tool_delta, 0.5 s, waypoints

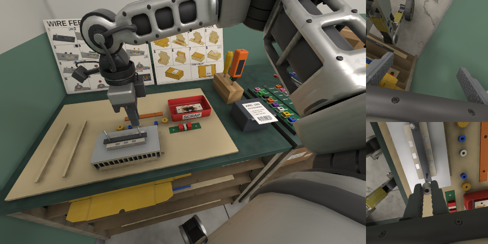R -135 265 280, 0 100 0, -23 0 97, 15. L -313 163 -289, 0 100 0, -86 0 -51, 110. Base. Head -30 45. Camera 409, 0 70 71, 100 0 0

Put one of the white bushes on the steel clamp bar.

R500500508500500500485 L500500500500500500500 B500500500 E502500
